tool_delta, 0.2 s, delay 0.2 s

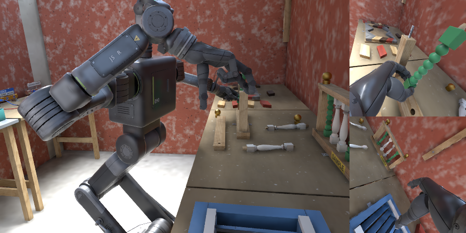R 112 130 602, 27 94 -21, 94 -22 25, 96, tips 15 -12 123, 23 106 124, 6 106 125, -10 40 66, -22 39 60. L 353 344 1507, 75 58 -33, -39 -2 -92, 20, tips 15 -28 124, 24 -63 125, 7 -64 125, -10 -43 56, -22 -42 51. Base. Camera 1267, -2 27 96, 100 6 0

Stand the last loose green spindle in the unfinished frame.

R500501501500500500500t500500500i499500500m499500500r500500500l500501501 L476482523517516492485t503471489i498514495m498514494r500500499l500500500 B500500500
